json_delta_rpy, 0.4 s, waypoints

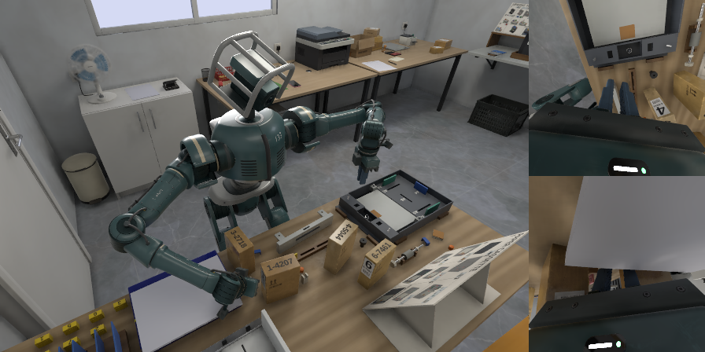R 355 -203 816, -44 48 -76, -74 -68 0, 20. L 303 317 990, 0 1 -100, 92 -39 0, 13. Base. Camera 871 -421 1673, -69 39 -61, 50 86 -2

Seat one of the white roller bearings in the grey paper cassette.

{"right": {"position": {"x": 0.2, "y": 0.0, "z": 12.1}, "rotation": {"roll": 0.0, "pitch": -0.1, "yaw": 0.0}, "grip": 0.00}, "left": {"position": {"x": -0.2, "y": 0.2, "z": 0.1}}, "base": {"forward": 0.0, "left": -0.2, "turn_left": 0.0}}
